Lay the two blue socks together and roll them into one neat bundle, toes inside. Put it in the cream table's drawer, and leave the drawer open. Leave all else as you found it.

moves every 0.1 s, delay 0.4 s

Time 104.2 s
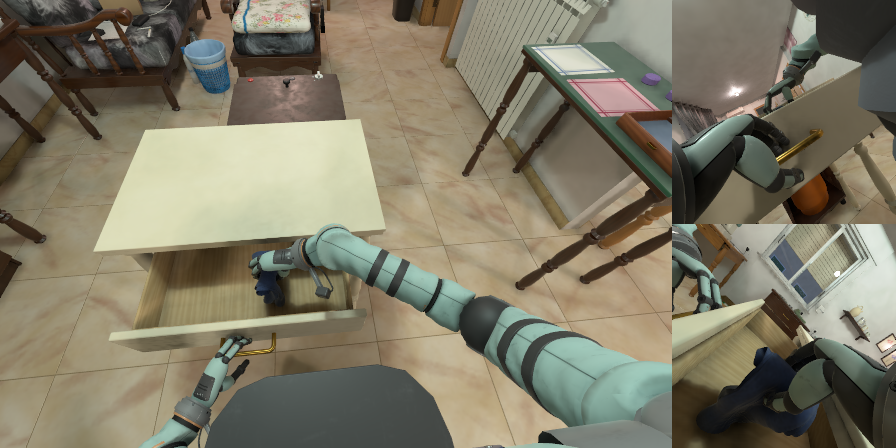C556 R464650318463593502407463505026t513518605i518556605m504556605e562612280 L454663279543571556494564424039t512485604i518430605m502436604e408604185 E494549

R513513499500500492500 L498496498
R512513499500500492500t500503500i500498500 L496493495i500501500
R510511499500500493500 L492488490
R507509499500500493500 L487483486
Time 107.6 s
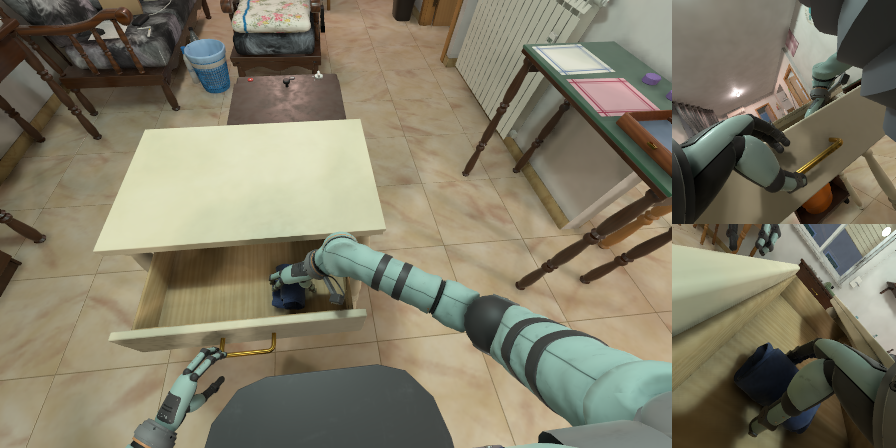C556 R477666317491600500401491505081t513491604i518587605m504588605e565612280 L445653271543571556494564424040t512487605i518434605m504435605e401593177 E494549

R500474499500500499500 L496494499
R500462500 L493490499
R501455500 L491488498
R501451499 L489488498
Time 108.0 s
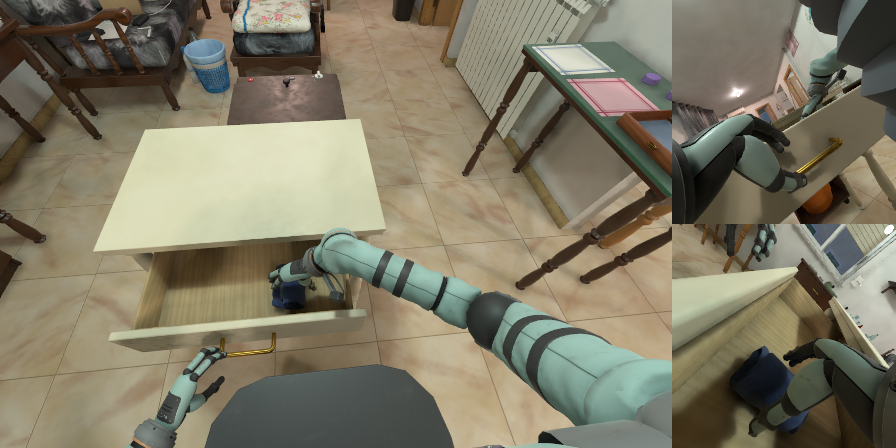C556 R477662317493600500400493505081t513491604i518587605m504588605e565611281 L445653271543571556494564424040t512487605i518434605m504435605e401593177 E494549

R501450499e504487515 L489487498
R500450499e501486516 L489487498
R500450499 L489487498
R501454499 L490487498
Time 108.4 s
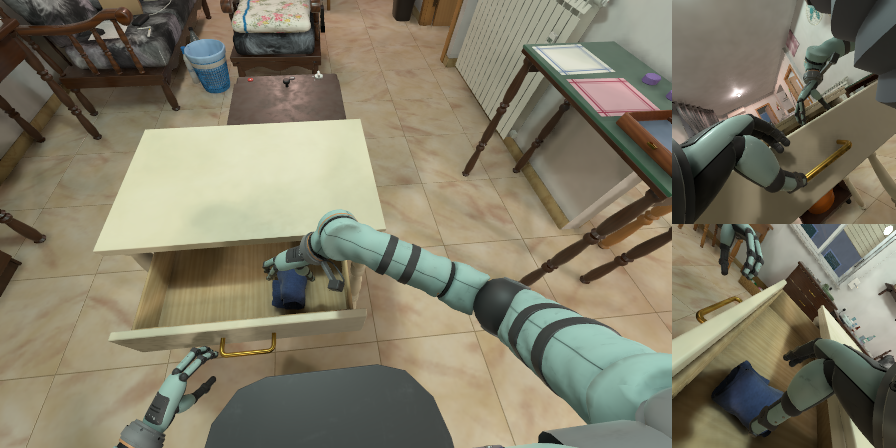C556 R477646317493600501400493505081t513491604i518587605m504588605e568608286 L441649271543571556493564424040t512487605i518434605m504435605e399590177 E494549

R501472499 L494492499
R501490500
L501498499
hold
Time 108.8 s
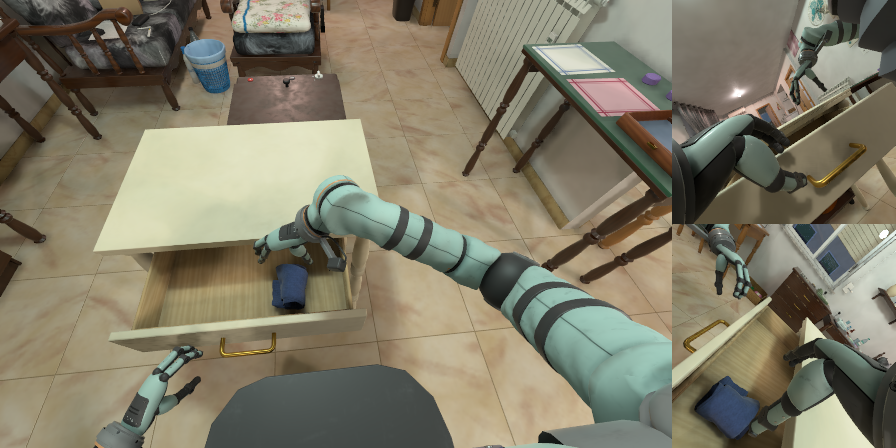C556 R477624317493600501400493505081t513491604i518587605m504588605e569601294 L436644271543571556493564424040t512487605i518434605m504435605e395584176 E494549

hold
hold
hold
hold
